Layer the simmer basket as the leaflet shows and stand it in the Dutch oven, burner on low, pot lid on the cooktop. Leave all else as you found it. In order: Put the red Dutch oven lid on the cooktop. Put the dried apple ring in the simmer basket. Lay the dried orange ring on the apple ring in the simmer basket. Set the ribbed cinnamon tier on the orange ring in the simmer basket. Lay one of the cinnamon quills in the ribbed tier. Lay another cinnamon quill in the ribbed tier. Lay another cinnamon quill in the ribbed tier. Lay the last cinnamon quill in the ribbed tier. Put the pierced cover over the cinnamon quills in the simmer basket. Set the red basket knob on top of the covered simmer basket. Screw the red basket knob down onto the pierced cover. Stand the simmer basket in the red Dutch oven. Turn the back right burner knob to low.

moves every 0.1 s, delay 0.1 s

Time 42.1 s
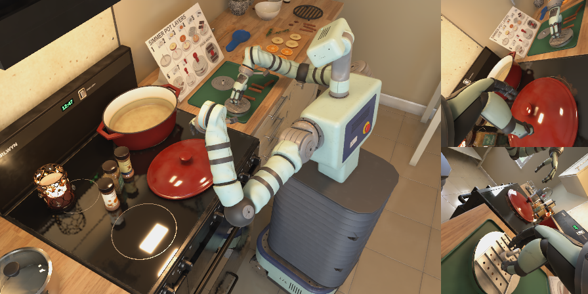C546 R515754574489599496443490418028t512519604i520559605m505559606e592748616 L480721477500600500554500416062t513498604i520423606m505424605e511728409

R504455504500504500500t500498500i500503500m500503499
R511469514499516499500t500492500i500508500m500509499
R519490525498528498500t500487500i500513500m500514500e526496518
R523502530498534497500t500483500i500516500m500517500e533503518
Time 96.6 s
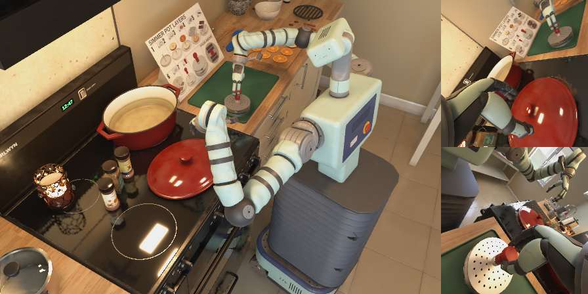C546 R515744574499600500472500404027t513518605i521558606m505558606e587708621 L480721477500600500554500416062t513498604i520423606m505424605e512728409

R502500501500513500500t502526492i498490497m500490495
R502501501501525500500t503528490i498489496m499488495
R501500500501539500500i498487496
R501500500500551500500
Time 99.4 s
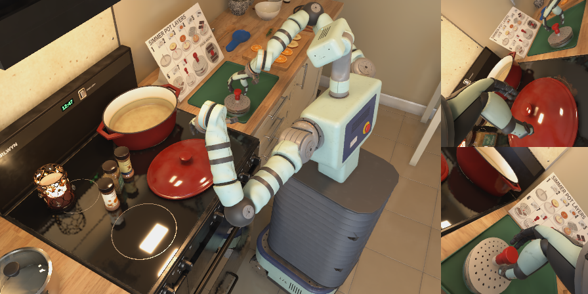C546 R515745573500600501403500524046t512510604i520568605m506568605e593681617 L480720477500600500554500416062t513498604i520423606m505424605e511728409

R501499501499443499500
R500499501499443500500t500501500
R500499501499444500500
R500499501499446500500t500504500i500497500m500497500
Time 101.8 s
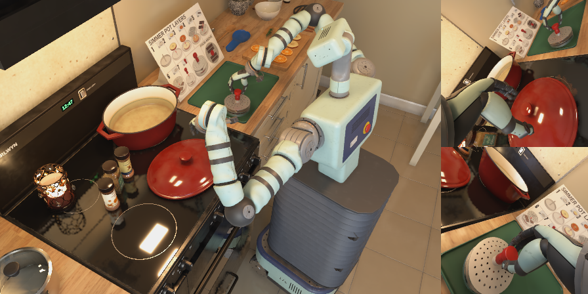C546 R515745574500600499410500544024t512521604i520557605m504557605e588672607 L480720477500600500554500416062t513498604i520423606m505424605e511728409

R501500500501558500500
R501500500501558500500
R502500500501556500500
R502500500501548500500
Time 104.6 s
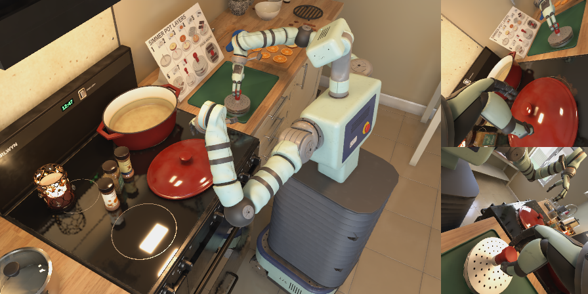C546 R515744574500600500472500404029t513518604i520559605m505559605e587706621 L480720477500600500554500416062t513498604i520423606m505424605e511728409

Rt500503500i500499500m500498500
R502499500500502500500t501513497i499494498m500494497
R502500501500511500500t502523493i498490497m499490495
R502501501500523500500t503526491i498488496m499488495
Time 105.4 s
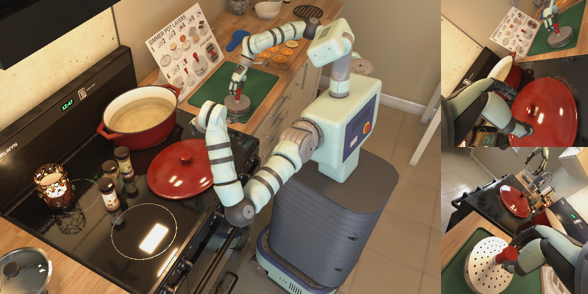C546 R515745574500600501418501442024t512521604i520557605m504557605e596692624 L480720477500600500554500416062t513498604i520423606m505424605e511728409

R501501500499555501500e494461480
R502501499500557501500
R502500500500557501500
R501501500500557501500
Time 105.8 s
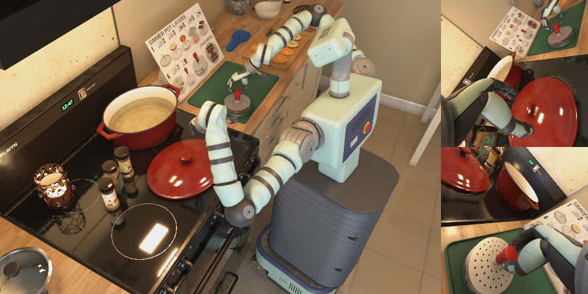C546 R515745574500600500402500522024t512521604i520557605m504557605e591675612 L480721477500600500554500416062t513498604i520423606m505424605e511728409

R501501500501558500500
R501501500501558500500
R501501500501557500500
R502501500501557500500
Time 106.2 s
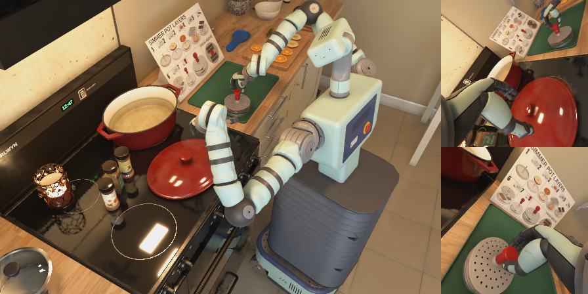C546 R515745574500600500454500589024t511521604i520557605m504557605e579665588 L480721477500600500554500416062t513498604i520423606m505424605e511728409

R502500500501550500500
R501500500500539500500t503522493i499489497m500489497
R501500500500523500500t501509498i499495499m500495499
R502499500501507500500t500499500i500501500m500500499
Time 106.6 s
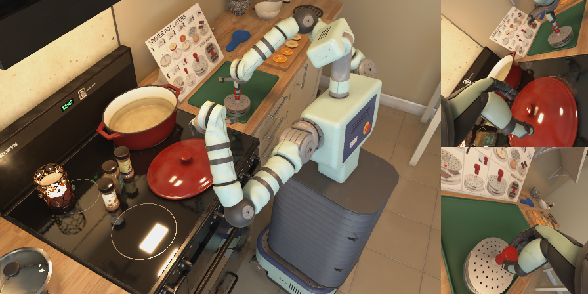C546 R515745574500600500518500598024t511521604i520557605m504557605e573666573 L480721477500600500554500416062t513498604i520423606m505424605e511728409

R502499500501491500500m500501499
R502499499500477500500t501499500i500502500m500502500
R502499500500463500500t500499500i500502500m500502500
R502499501500450500500t500495500i500504500m500504500
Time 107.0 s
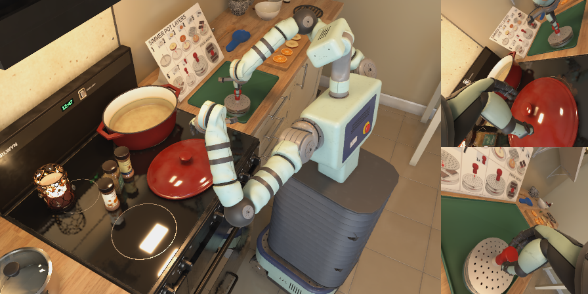C546 R515745574500600501497499600029t512518604i520559605m504559605e576664580 L480721477500600500554500416062t513498604i520423606m505424605e511728409

R502498500500444500500t500490500i500509500m501509500
R501498500500443500500t501493500i500507500
R501499500500442500500i500505500
R501499501500442500500
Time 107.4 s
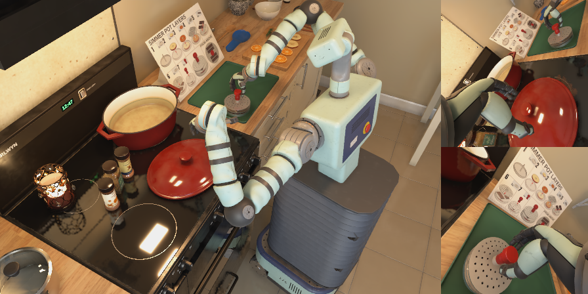C546 R515745574500600501423500564044t512511604i520567605m505567605e587670605 L480720477500600500554500416062t513498604i520423606m505424605e511728409

R501499501500443500500
R502499501500445500500
R501498501500445500500
R500499501499445499500
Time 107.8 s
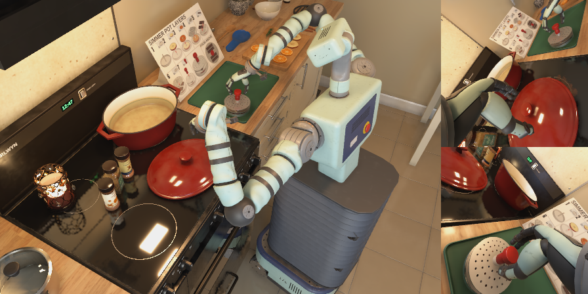C546 R515745574500600502401500484046t512510604i520568605m505568605e596685622 L480720477500600500554500416062t513498604i520423606m505424605e512728409

R500499501499445499500
R501499501499444500500
R501499500499442500500
R501499499499442499500t500501500i500499500
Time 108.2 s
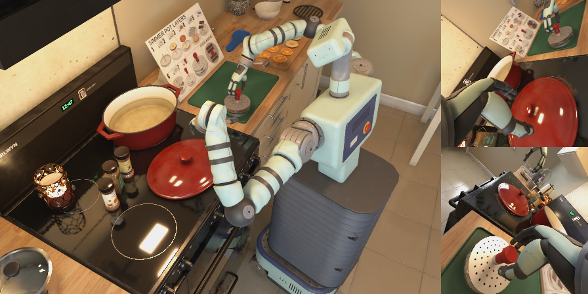C546 R515745574500600502447501415046t512510604i520568605m505568605e590703623 L480721477500600500554500416062t513498604i520423606m505424605e512728409

R501499499499448499500t500506500i500495500m500495500e464524474
R502499499500458500500e468519474
R502499500501472500500i500495500
R502498500501488500500t500504500i500495500m501496500
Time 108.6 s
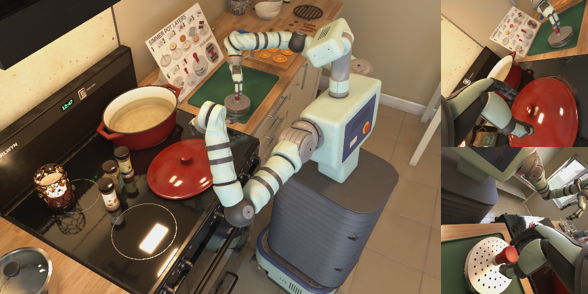C546 R515745574499600500515500401037t513515604i520564605m505564605e578711613 L480721477500600500554500416062t513498604i520423606m505424605e511728409

Rt500504500i500495500m501496500
R502499500t500504500i500495500m500496500
Rt500504500i500495500m500496500
Rt500499500i500497500m500496500
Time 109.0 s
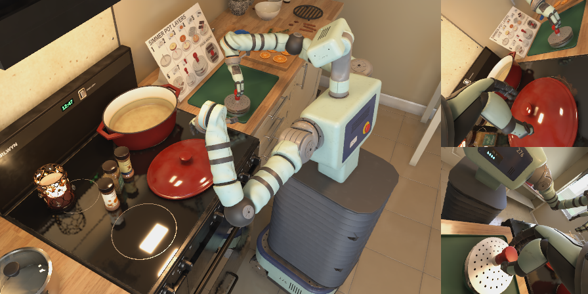C546 R515745574499600500521500402028t513518604i520559606m505560605e577710613 L480720477500600500554500416062t513498604i520423606m505424605e511728409

Ri500500499m500496500
R501500500500507500500t500506499i499496499m500498500
R502501501500517500500t501518496i499491498m499495498
R502500501500529500500t502525492i498488497m499491496
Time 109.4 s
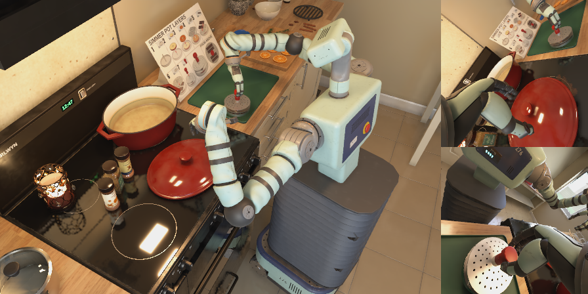C546 R515745574500600500513500401027t512518604i520557605m506557605e579711615 L480721477500600500554500416062t513498604i520423606m505424605e511728409

R502500501500541501500t504526491i498487496m499490495
R502500500500548501500t504526491i498486496m500489496
R501500500500550501500
R501500500499550501500
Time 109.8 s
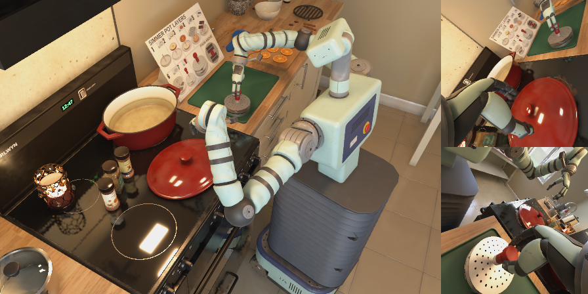C546 R515745574500600501452501412024t511521604i520557605m505557604e591708624 L480720477500600500554500416062t513498604i520423606m505424605e511728409

R502500500499550501500
R502500500499550500500e508470499
R501500500499550500500
R501500500500550501500
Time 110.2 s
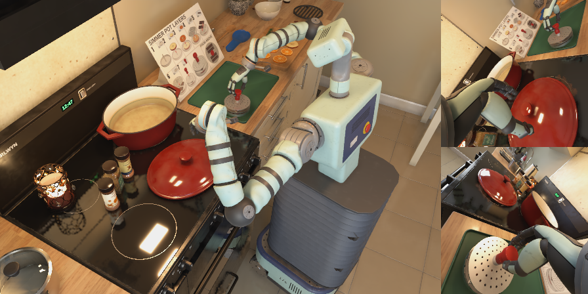C546 R515745574500600500405500469024t510521604i520557605m505557605e596695625 L480721477500600500554500416062t513498604i520423606m505424605e511728409

R501500500500550501500
R501500500500550500500t507525491
R501500500500551500500
R501500500501551500500
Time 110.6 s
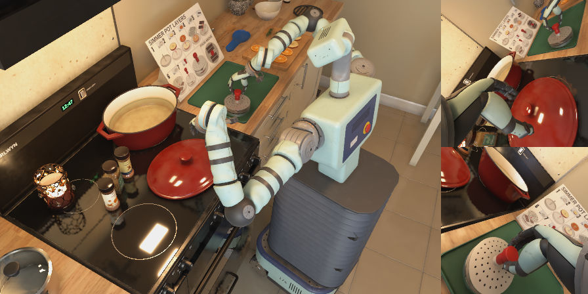C546 R515745574500600499410500543023t508521604i521556605m505558605e587681613 L480721477500600500554500416062t513498604i520423606m505424605e511728409

R502500500501551500500t510525491m499488495
R502500501501546500500
R502499501501537500500t514525492
R502499500501521500500t516525491i497486495
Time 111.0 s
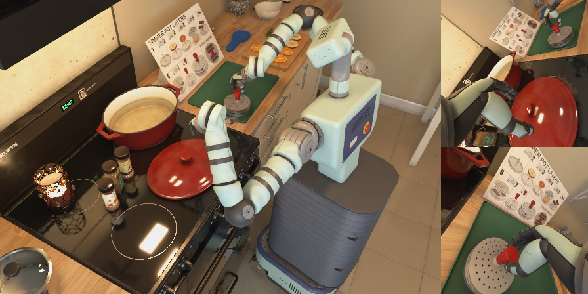C546 R515745574499600500458500591022t505522603i521556605m505558605e578671595 L480721477500600500554500416062t513498604i520423606m505424605e511728409

R502498500501503500500
R502498501500496500500
hold
Rt514525491i496485495
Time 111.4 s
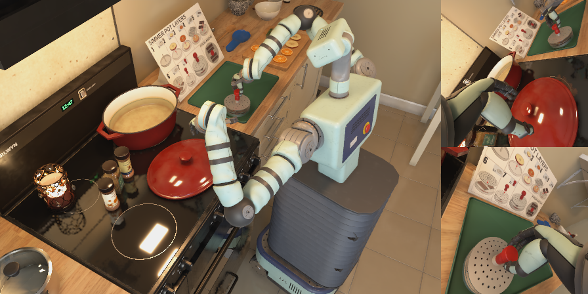C546 R515745574499600500464500593023t510521604i522557605m505556604e578671594 L480720477500600500554500416062t513498604i520423606m505424605e511728409

hold
hold
Ri497483495m500492497
hold
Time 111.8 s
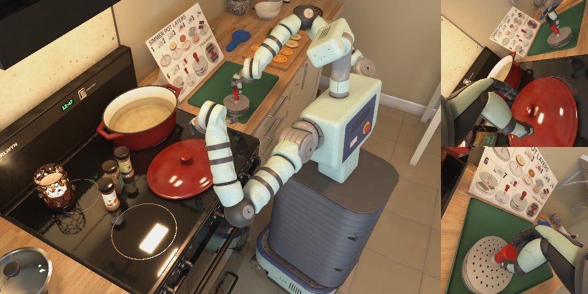C546 R515745574499600500464500593023t516521604i520558606m504554604e578671594 L480721477500600500554500416062t513498604i520423606m505424605e511728409

Rt505526490
hold
hold
R501492501500500500500t504525491i496482494
R503485504500498500500
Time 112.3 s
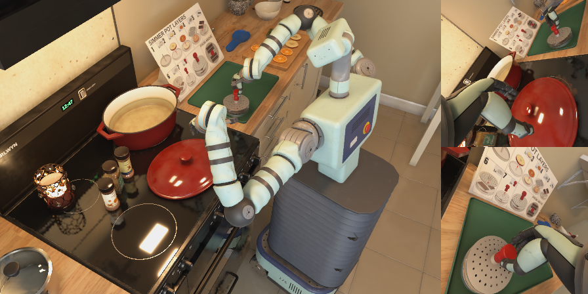C546 R515745574500600500464500593023t518521604i520559606m504554604e578671594 L480721477500600500554500416062t513498604i520423606m505424605e511728409

R508477513501492500500
R514468523501485500500t499524491m501495497
R519467533500478500500
R522470540500474500500t497524491
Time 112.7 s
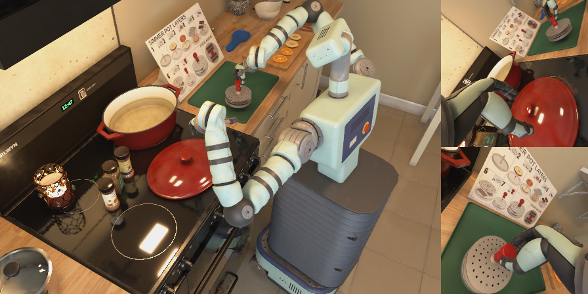C546 R519734583500600501445499583022t519521604i519559606m504554604e591668607 L480721477500600500554500416062t513498604i520423606m505424605e511728409

R523473543500473500500
R522472542500472500500
R522472541500472500500t498524491i499482494m500493497
R522472540501473500500
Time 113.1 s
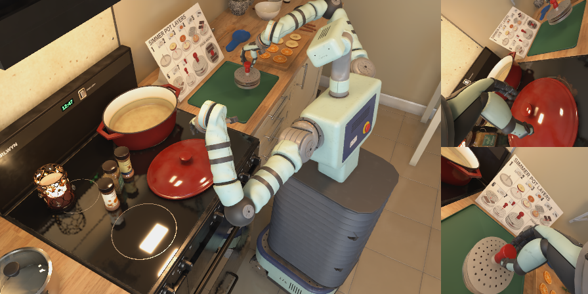C546 R529723602499600500415499553023t516522604i519559606m504555604e616677625 L480720477500600500554500416062t513498604i520423606m505424605e512728409

R521474538501475499500
R519477534500477499500
R513482524500483500500
R508488514501490500500
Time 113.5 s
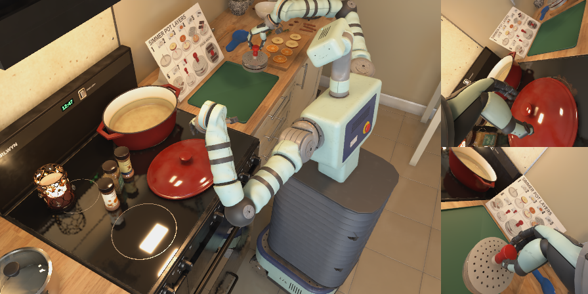C546 R536714617499600500403499523023t513522604i521559606m504555604e630683630 L480720477500600500554500416062t513498604i520423606m505424605e512728409

R504493506501495500500
hold
hold
hold
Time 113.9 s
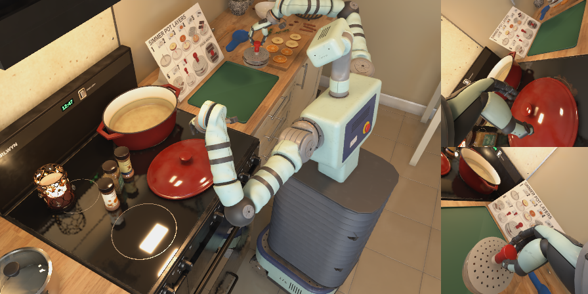C546 R536713619499600501402499519023t513522604i521559606m504555604e631683630 L480721477500600500554500416062t513498604i520423606m505424605e512728409

hold
hold
R502497499
hold
